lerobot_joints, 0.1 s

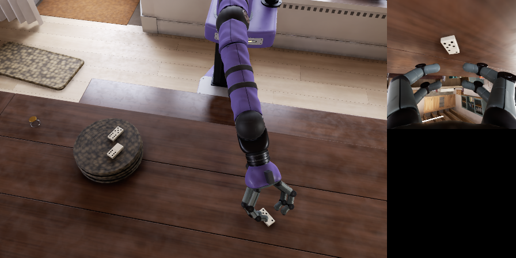R joints 1 80 35 35 -17 25 -115, 903 202 54, 65 38 -66, -51 86 0, 38, tips 18 -27 130, 18 27 130, -18 27 130, -18 -27 130. Torso joints 473. Camera 1247 53 855, -59 -11 -80, -19 98 0
{"j1.pos": 0.6, "j2.pos": 80.0, "j3.pos": 35.4, "j4.pos": 34.9, "j5.pos": -17.2, "j6.pos": 24.6, "j7.pos": -115.4, "grip.pos": 30, "thumb_x.pos": 18.4, "thumb_y.pos": -27.0, "thumb_z.pos": 130.4, "index_x.pos": 18.4, "index_y.pos": 27.4, "index_z.pos": 130.5, "middle_x.pos": -18.4, "middle_y.pos": 26.8, "middle_z.pos": 130.4, "ring_x.pos": -18.4, "ring_y.pos": -27.1, "ring_z.pos": 130.4, "t1.pos": 472.8}

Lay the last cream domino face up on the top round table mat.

{"j1.pos": 0.2, "j2.pos": 80.7, "j3.pos": 35.4, "j4.pos": 34.2, "j5.pos": -17.2, "j6.pos": 24.3, "j7.pos": -115.4, "grip.pos": 30, "thumb_x.pos": 18.4, "thumb_y.pos": -26.9, "thumb_z.pos": 130.4, "index_x.pos": 18.4, "index_y.pos": 27.0, "index_z.pos": 130.2, "middle_x.pos": -18.4, "middle_y.pos": 26.6, "middle_z.pos": 130.5, "ring_x.pos": -18.4, "ring_y.pos": -26.6, "ring_z.pos": 130.5, "t1.pos": 472.8}
